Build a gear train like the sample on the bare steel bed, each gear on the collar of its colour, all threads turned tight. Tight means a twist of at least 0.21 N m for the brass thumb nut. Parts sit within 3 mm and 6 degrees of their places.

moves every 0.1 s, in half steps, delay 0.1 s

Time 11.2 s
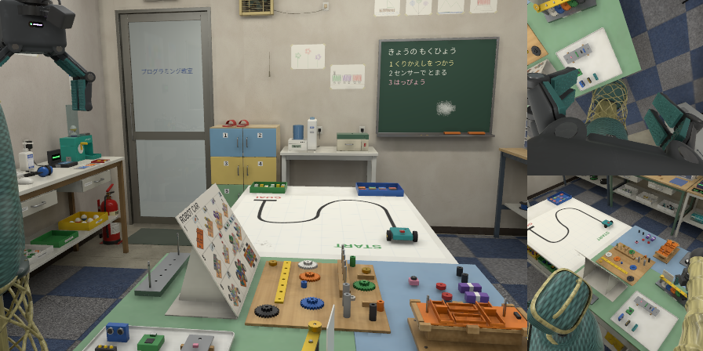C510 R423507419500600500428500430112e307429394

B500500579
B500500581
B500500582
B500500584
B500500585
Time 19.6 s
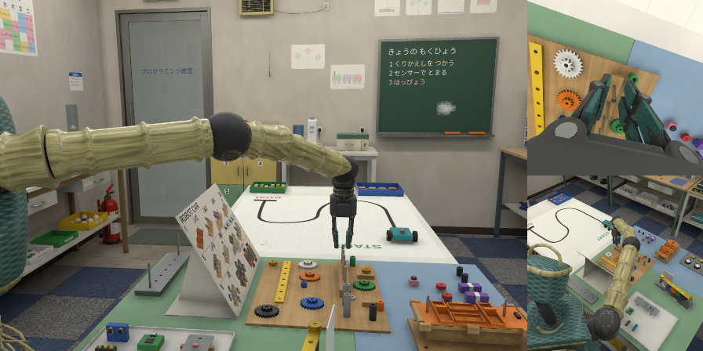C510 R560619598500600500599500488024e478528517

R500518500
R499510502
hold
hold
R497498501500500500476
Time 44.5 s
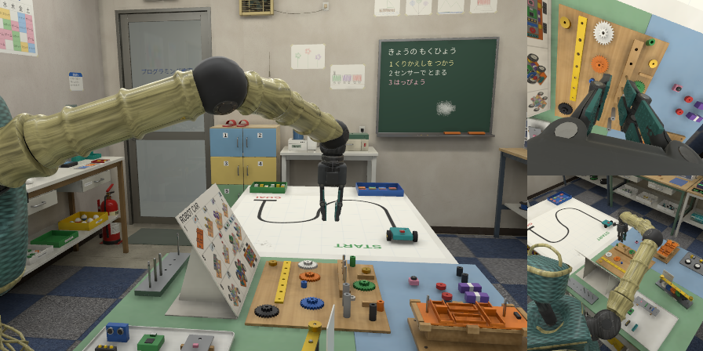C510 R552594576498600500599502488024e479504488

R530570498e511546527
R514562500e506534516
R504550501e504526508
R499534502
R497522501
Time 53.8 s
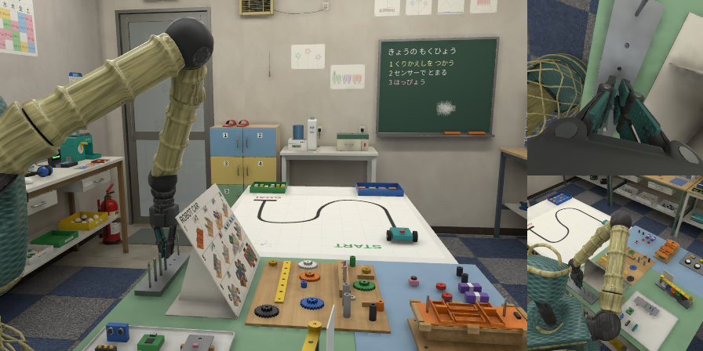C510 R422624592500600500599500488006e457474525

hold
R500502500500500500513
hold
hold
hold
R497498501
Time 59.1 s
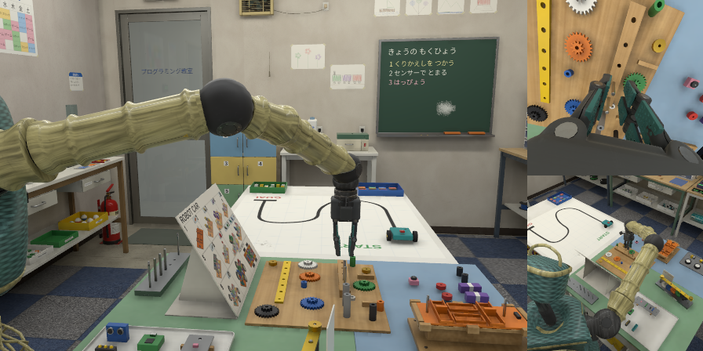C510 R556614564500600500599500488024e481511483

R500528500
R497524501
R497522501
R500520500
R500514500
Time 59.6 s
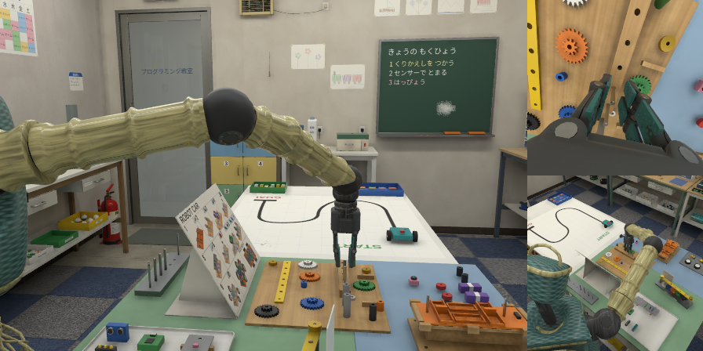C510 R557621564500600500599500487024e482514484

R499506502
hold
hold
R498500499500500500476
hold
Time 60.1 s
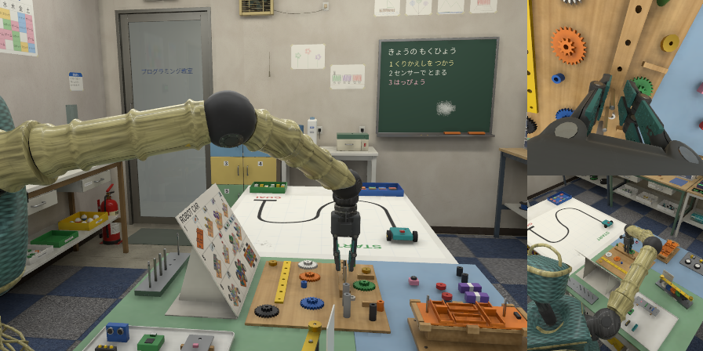C510 R557623564500600500599500487024e482515484

hold
R499498502
hold
hold
hold
R499474502
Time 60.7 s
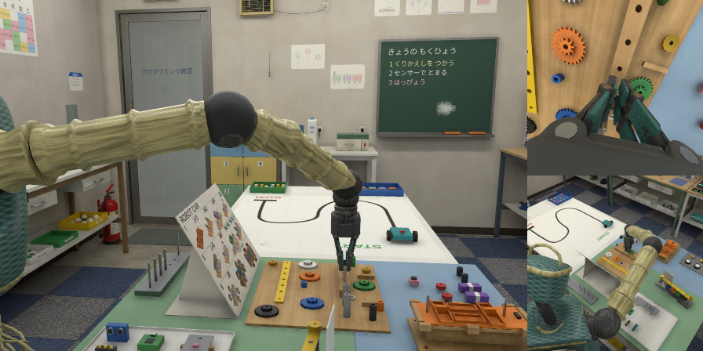C510 R557623564500600500599500487006e482515484

R497446501
R488420504e493462478
R474408507
R455400513
R438396521
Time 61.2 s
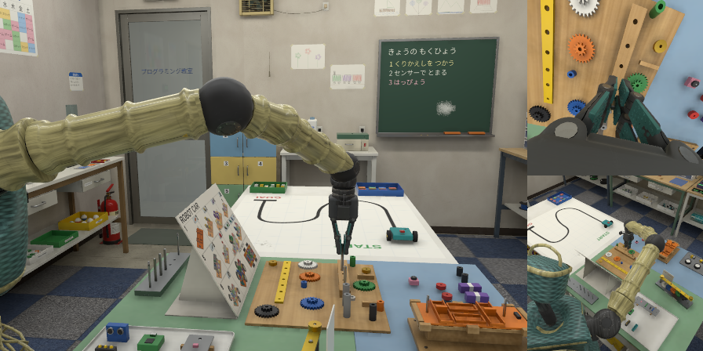C510 R553606565501600500599499487006e479503479

R424396524e478430476
R416400526e477436473
R410408527e477440477
R409414528
R405416531
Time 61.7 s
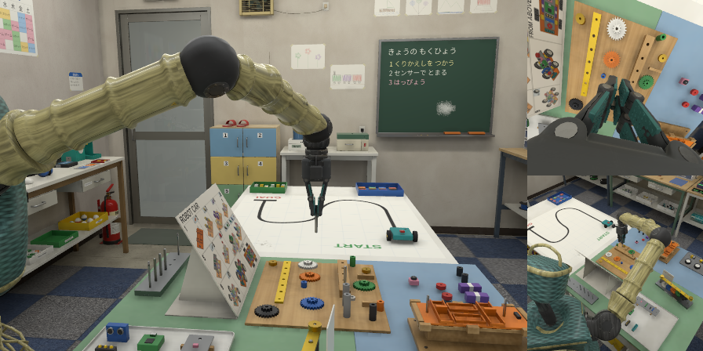C510 R534582571501600500599499487006e474488473

R401418533
R397424532e474450492
R395428531e474456495
R394434533e473454501
R390436535e471452507
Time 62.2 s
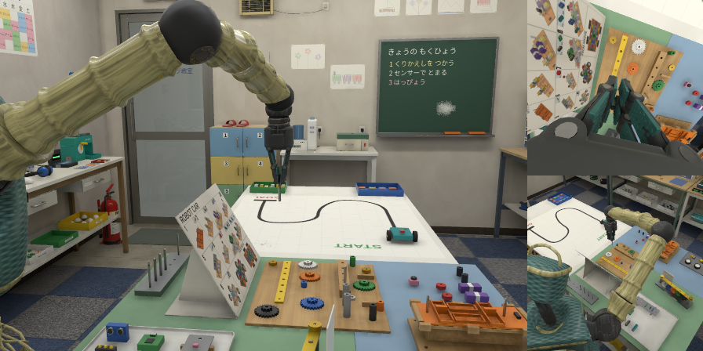C510 R505559580501600500599499487006e465471470

R387442536e471454512
R385448536e471456514
R382456537e470458521
R381464538e469458525
R378478539e472462532
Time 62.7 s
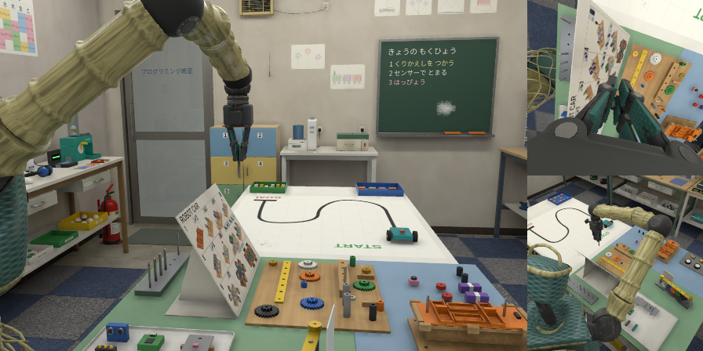C510 R478546588501600500599499488006e458460473

R376488538501498503500e471464536
R376510538e475470546
R379530537e476478554
R390554535e483488561
R404576530e490498565
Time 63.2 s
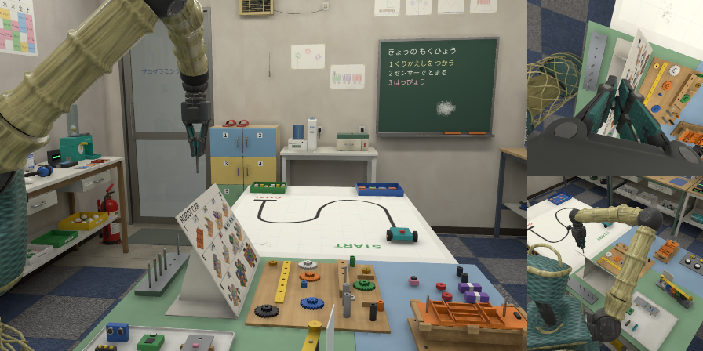C510 R442548599501600500599499488006e449450488

R421596525e497508570
R437610518e502518573
R455614513e507526569
R469612511e509530566
R479608506e511534563
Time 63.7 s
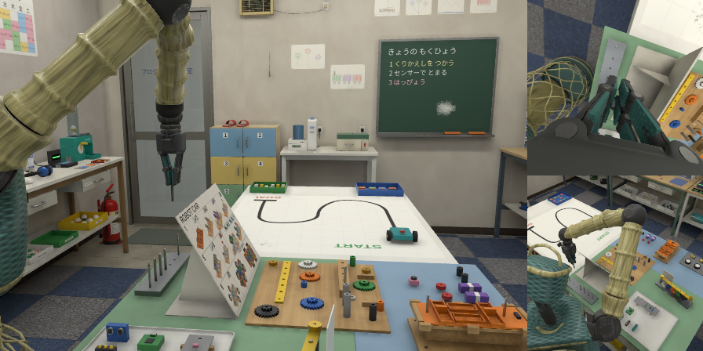C510 R425575604500600500599500488006e450455507

R486600503e510534557
R493592500e509534552
R496584499e508534546
R498574499e507532540
R500566500e505530537
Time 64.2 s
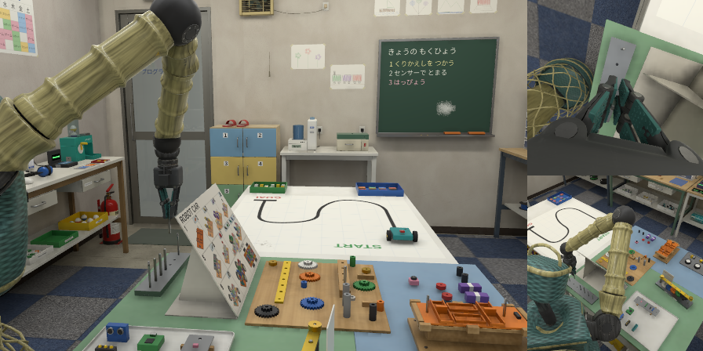C510 R423600605500600500599500488006e452464520

R500556500e504526534
R497548501e503522528
R498538499e502518523
R500530500e501514517
R500522500e500510514
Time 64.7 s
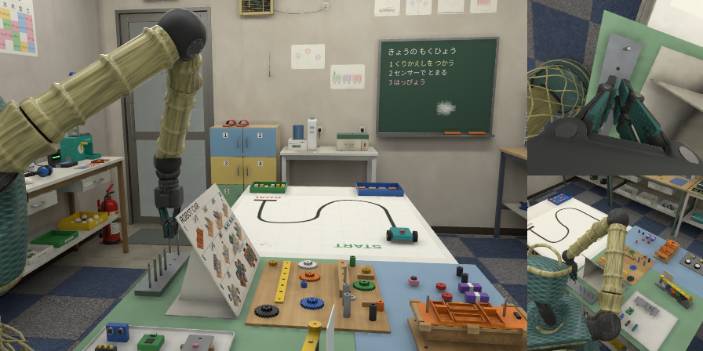C510 R423613605500600500599500488006e453470527

R498514499e501508510
R500506500e499504504
Re499502502
hold
hold
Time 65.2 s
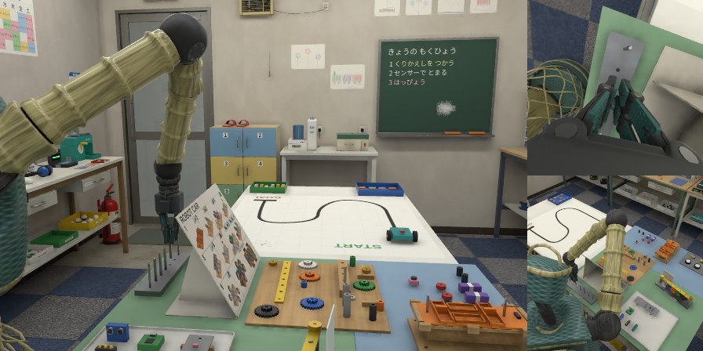C510 R423616605500600500599500488006e453471529

hold
R498502499
R499506497
R499510494
R499510494
R499508494
R499508494
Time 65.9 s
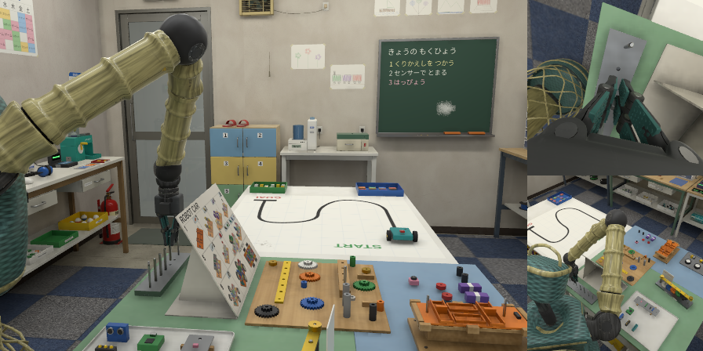C510 R423618604500600500599500488006e453471530

R497510493
R498510496
R498510499
R500510500e504510505
R500510500e504510505
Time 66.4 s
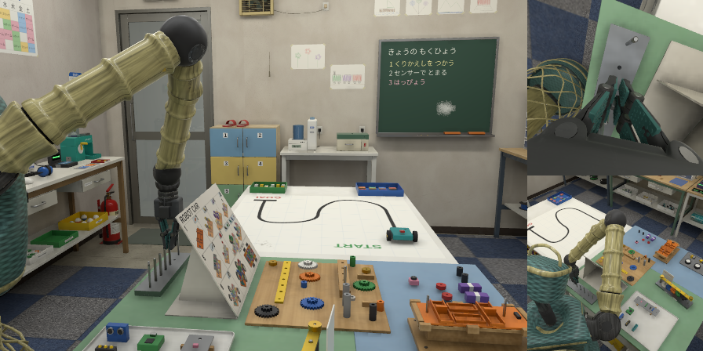C510 R423621603500600500599500488006e453473531

R500512500e501508506
R500512500e500506507
R500510500e500506507
Re499504504
hold
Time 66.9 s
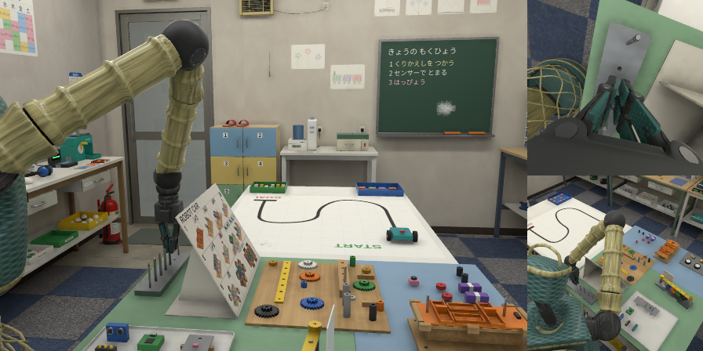C510 R423624603500600500599500488006e453474532

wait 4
R500502500
hold
hold
R500502500500500500513
hold
hold
hold
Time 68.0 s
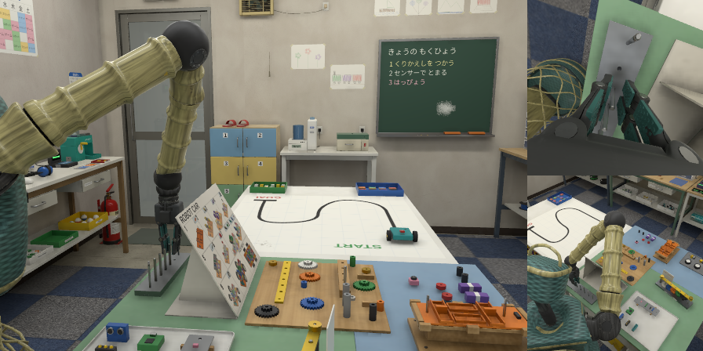C510 R423624603500600500599500488020e453474532

hold
hold
hold
R500472500
R500438500e497466465
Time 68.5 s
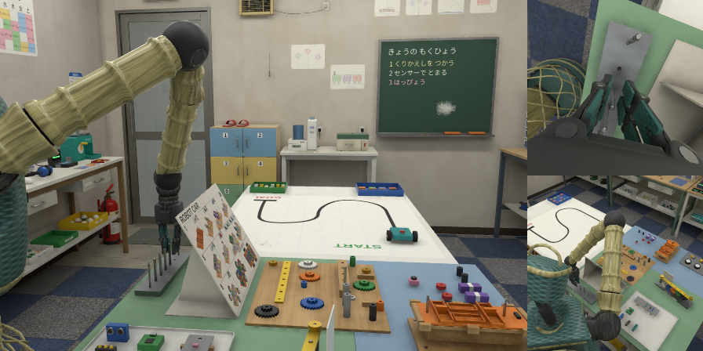C510 R423624603500600500599500488020e453474532

R498404499e496452445
R500384500e494448433
R499374502e490446428
R500372500e488450427
R507374497e489456426
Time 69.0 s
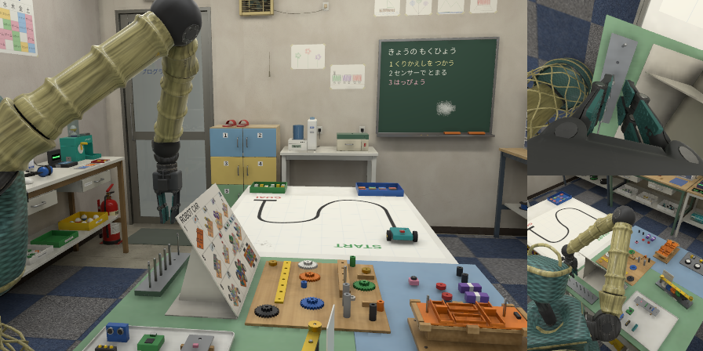C510 R423595603500600501599500488020e451462517

R519380493e494464426
R540396486e500478423
R566412477498500499504e510490420
R591430467e519504417
R608448461e523514419
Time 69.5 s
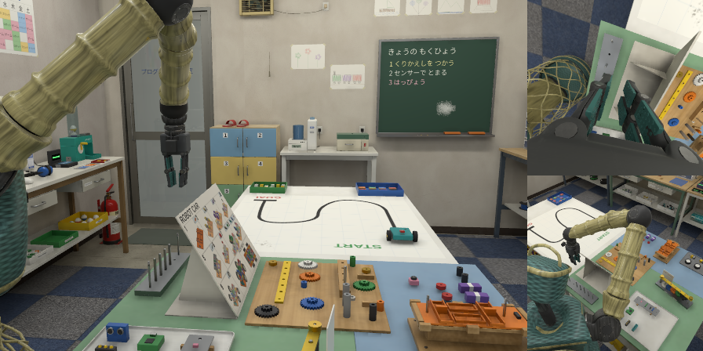C510 R436565598501600500599500489024e452453491

R617468458e525524426
R623482457e527528434
R624494455e527532441
R622506454e526536450
R622514454e524538456
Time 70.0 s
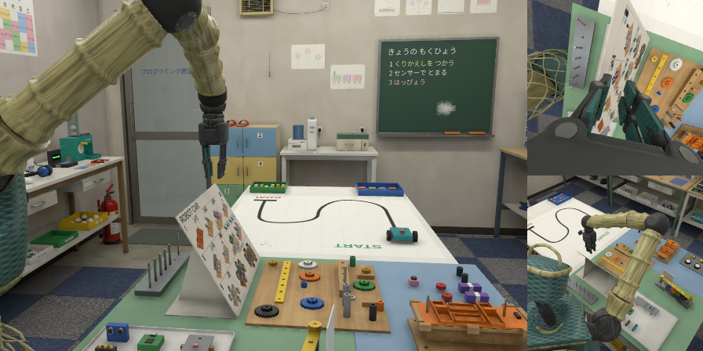C510 R469560586500600500599500489024e459462473

R624518455e524538463
R624524455498502499500e524540468
R622530454e524540475
R619536454e523542479
R618538456e524544485
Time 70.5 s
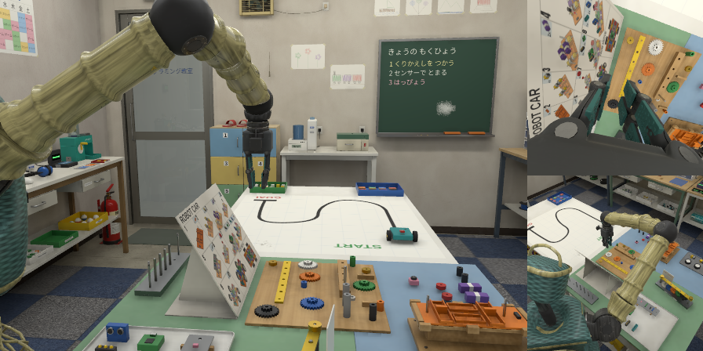C510 R501567574499600500599501488024e466473465

R616544455e525546491
R616548455e525546495
R614554458e523548501
R611560459e523550508
R606566460e526556512
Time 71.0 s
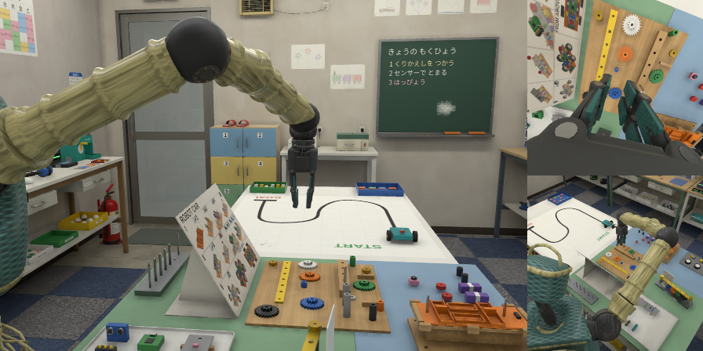C510 R532580562499600500599501488024e473486465

R600570461
R587574467
R571576473
R551574481
R532570488
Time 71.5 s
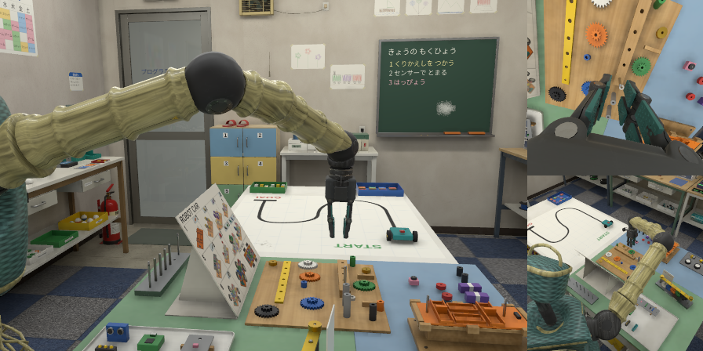C510 R553599554499600500599501488024e478500470

R514562493e512536508
R504552498
R500536500
R499522502
R497510501
